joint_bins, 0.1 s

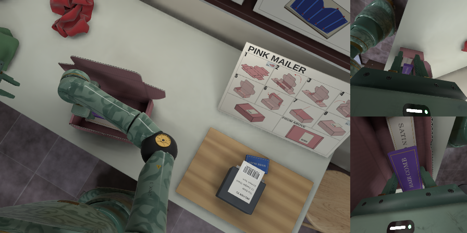R joints 65 4 -79 75 96 -109 19, 451 21 116, 0 0 -100, -99 10 0, 56. L joints 88 59 -97 101 125 -81 -35, 445 254 209, -4 -34 -94, 99 -10 0, 31. Torso joints 450. Base. Camera 214 -305 1135, 24 5 -97, 17 -99 -1

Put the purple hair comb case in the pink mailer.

122 125 127 119 119 137 120 108 128 128 128 128 128 128 128 71 128 128 128 128
